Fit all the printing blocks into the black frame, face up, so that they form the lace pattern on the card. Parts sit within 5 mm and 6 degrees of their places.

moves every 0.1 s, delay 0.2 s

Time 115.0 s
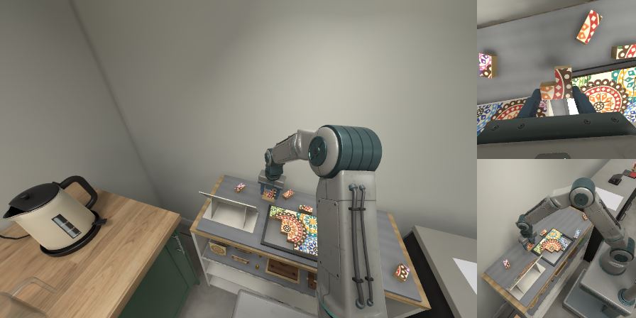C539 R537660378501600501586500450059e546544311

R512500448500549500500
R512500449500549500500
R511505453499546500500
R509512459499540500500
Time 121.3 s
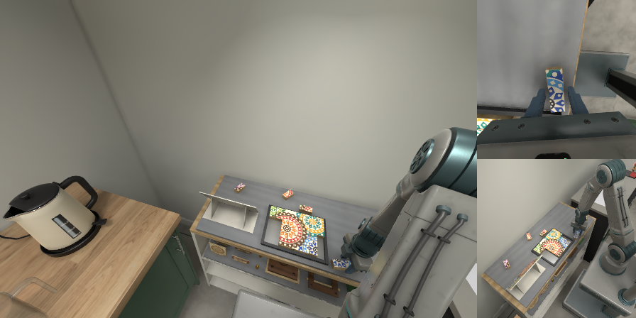C539 R600678312500600500485500401042e576537290

hold
hold
R500493500
R500482500
R496471503500492500500
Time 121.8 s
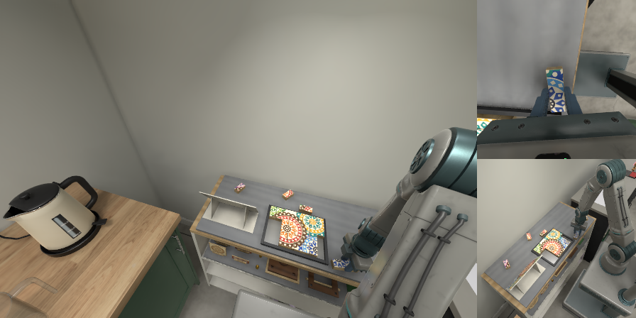C539 R600678312500600500485500401028e576537290

R490463509500477500500
R485468515500464500500
R481482518500455500500
R480495520500450500500
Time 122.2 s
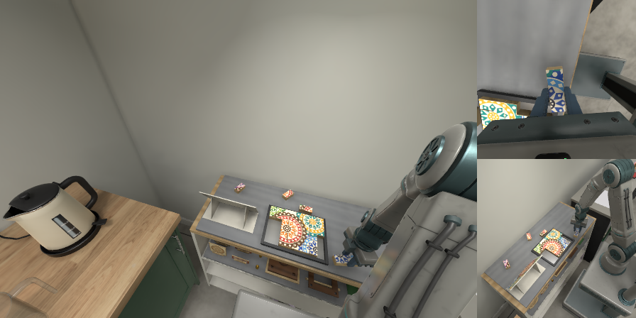C539 R598667313501600500500500400028e569531282

R479500520500449500500
R480503519500452500500
R482507517500457500500
R486511514500466500500
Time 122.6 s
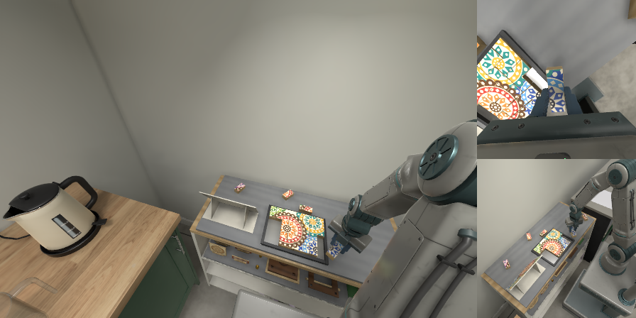C539 R590662322501600500565499424028e566529280

R491515508500479500500
R495513504500489500500
hold
hold
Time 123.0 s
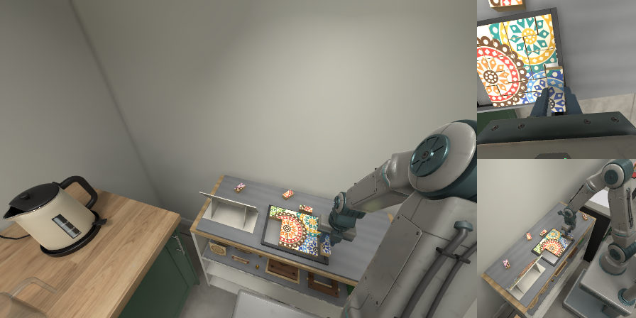C539 R584666327501600500594499465028e569532285

hold
hold
R501504500
R500507499
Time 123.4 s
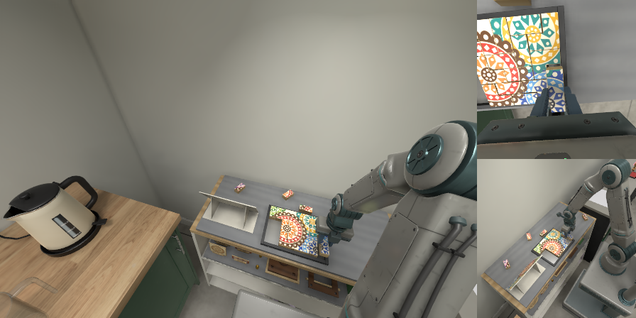C539 R584668328501600500595499468028e569533287

R500508500
R500508500
R500507502
R499507503
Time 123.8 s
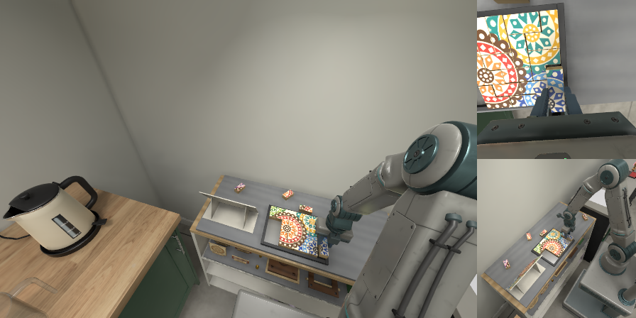C539 R584670328501600500595499468028e570534288

R498506502
R499506501
R500506499
R501506498
